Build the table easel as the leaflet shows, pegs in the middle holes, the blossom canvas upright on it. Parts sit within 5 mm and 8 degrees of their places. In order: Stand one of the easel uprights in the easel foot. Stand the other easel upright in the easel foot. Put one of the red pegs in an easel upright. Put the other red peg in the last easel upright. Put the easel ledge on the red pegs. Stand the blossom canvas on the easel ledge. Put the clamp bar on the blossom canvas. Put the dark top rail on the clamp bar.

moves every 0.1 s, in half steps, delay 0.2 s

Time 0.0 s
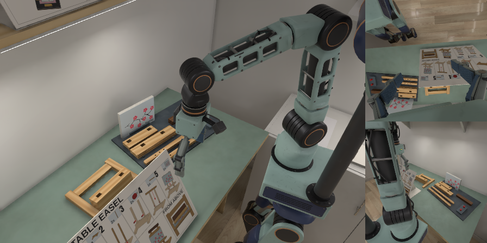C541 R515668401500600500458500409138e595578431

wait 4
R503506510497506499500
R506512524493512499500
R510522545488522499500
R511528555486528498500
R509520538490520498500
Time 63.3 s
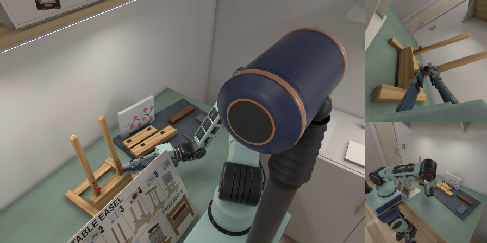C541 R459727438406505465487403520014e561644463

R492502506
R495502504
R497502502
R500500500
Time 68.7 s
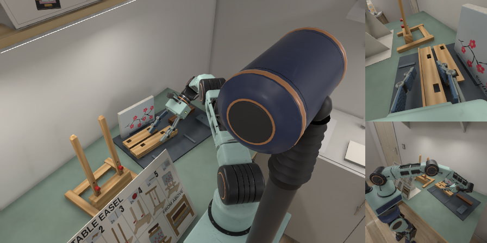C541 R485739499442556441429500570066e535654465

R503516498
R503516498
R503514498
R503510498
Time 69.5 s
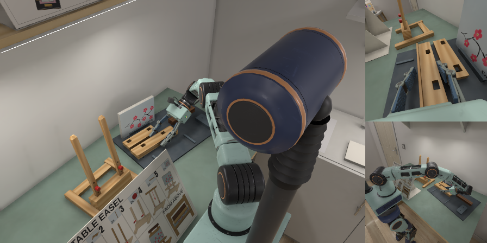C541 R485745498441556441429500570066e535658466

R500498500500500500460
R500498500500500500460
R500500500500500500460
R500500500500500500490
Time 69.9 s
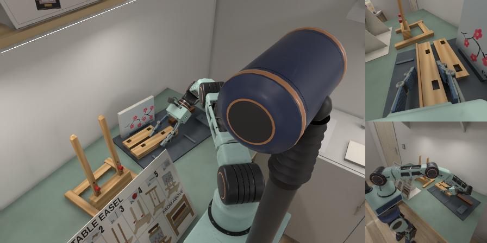C541 R485745498441556441429500570060e535658466

R500500500500500500490
R500500500500500500490
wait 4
R499494498
R499486498
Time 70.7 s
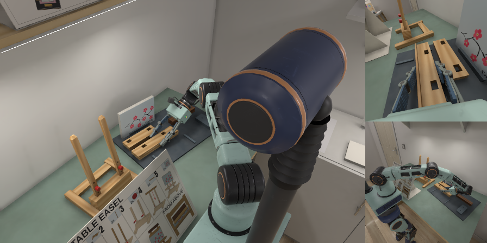C541 R485745498441556441429500570055e535658466

R499472498500498500500
R501460494500496497500
R499440486502492496500
R497422474502486493500
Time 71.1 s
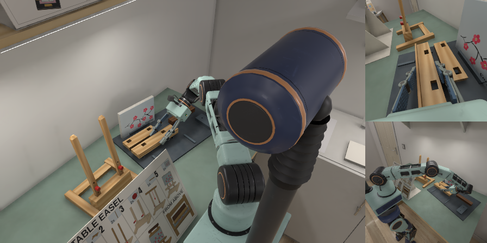C541 R485741498442556441429500570055e535655465

R497412457503482488500
R496408442502480483500
R497410428501482479500
R497416418500488477500
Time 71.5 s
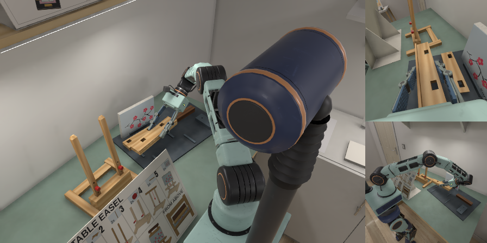C541 R484722489455563437421505561055e530633458

R489424412498496478500
R483430407497502480500
R471434408494508482500
R458434414492512483500
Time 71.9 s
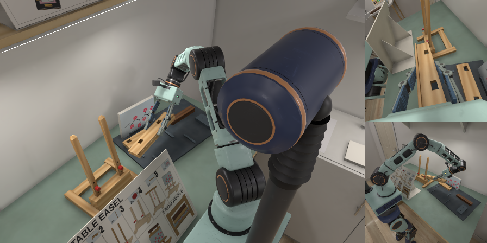C541 R483707473466568435420516558055e525616447

R446432418492514486500
R439428426491514492500
R438422434492510499500
R439416441490506503500
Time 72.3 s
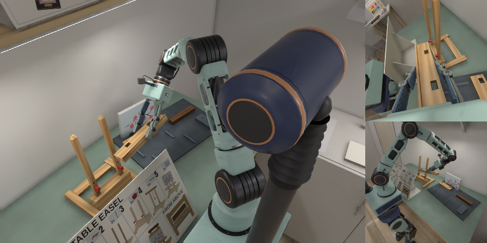C541 R471691453468569435429527565055e522597428

R447408448489500509500
R459404454488494514500
R475408461491490517500
R488418469492488519500
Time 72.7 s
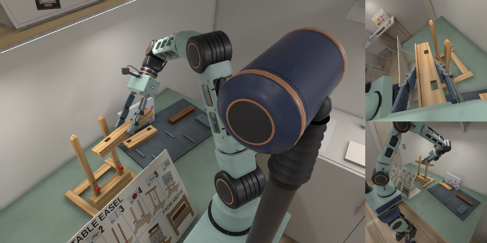C541 R460672441464563431428528563055e524591419

R496438478492490516500
R501460489494492512500
R502482496
hold
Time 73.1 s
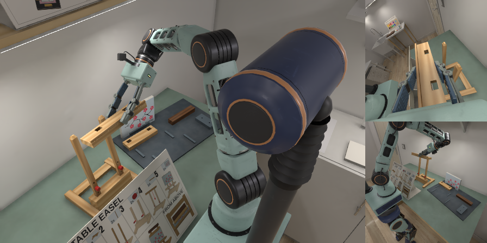C541 R458659436462556426421522557055e526589416

hold
hold
hold
R490502500
R477504503
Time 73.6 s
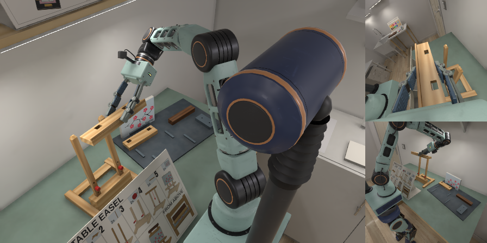C541 R458657436462555425420522556055e526589416

R458510505
R443514509
R433516509
R431516509
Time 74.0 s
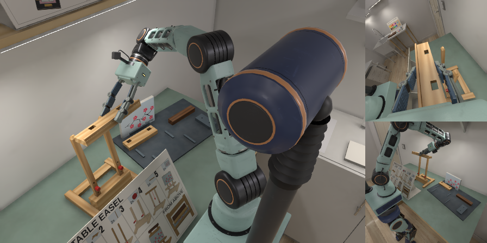C541 R452659437463555425420522556055e523591418

R438514508
R449514507
R467512503
R483508501
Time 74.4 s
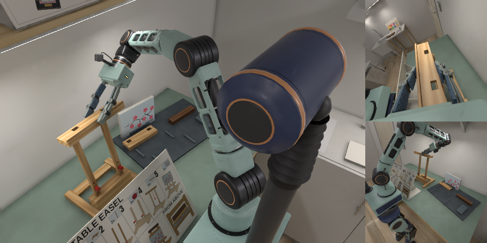C541 R438662439463555425420522556055e516597423

R494502502
hold
R500500500499500498500
hold
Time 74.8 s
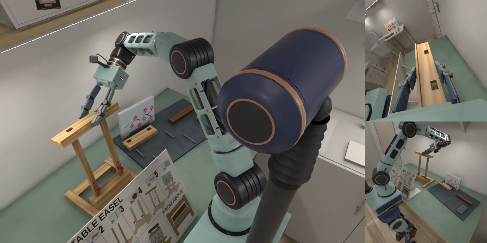C541 R434664439462555425420522556055e513600425

hold
hold
R503500500
R503504500
R502506499
